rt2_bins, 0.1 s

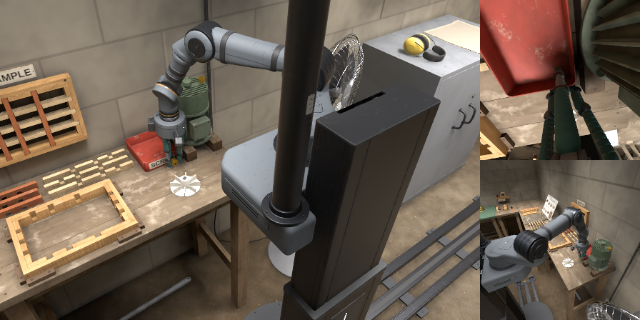R 600 95 16, 10 0 -99, 52 -85 5, 29. Base. Camera -424 538 915, 63 -45 -64, -58 -81 1

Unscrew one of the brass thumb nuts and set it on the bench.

0 128 128 132 128 128 128 210 128 128 128
